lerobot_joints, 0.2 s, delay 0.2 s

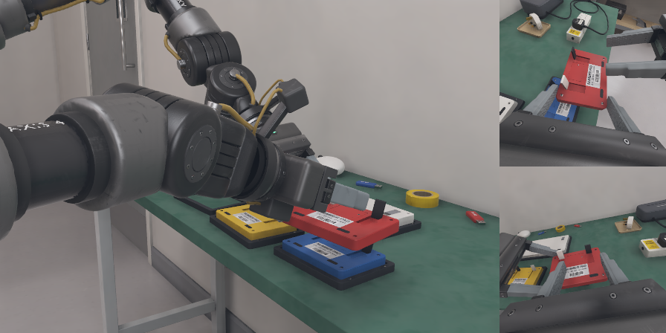R joints 80 -4 -87 72 -20 -26 -92, 653 244 141, 56 74 -38, 79 -61 -1, 63. L joints -52 132 17 111 5 -6 -75, 612 321 102, 63 -44 -65, -60 -80 -4, 90. Torso joints 590. Camera 685 -364 323, -21 95 -24, 98 22 0
{"right_j1.pos": 79.5, "right_j2.pos": -4.4, "right_j3.pos": -86.9, "right_j4.pos": 72.4, "right_j5.pos": -19.7, "right_j6.pos": -26.2, "right_j7.pos": -91.5, "right_grip.pos": 58, "left_j1.pos": -52.0, "left_j2.pos": 131.9, "left_j3.pos": 17.3, "left_j4.pos": 110.9, "left_j5.pos": 4.7, "left_j6.pos": -5.8, "left_j7.pos": -75.4, "left_grip.pos": 82, "t1.pos": 589.7}

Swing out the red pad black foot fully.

{"right_j1.pos": 80.1, "right_j2.pos": 9.5, "right_j3.pos": -87.0, "right_j4.pos": 98.3, "right_j5.pos": -19.1, "right_j6.pos": -36.9, "right_j7.pos": -87.7, "right_grip.pos": 58, "left_j1.pos": -38.2, "left_j2.pos": 118.6, "left_j3.pos": 5.6, "left_j4.pos": 114.8, "left_j5.pos": 1.3, "left_j6.pos": 2.0, "left_j7.pos": -85.8, "left_grip.pos": 72, "t1.pos": 587.9}
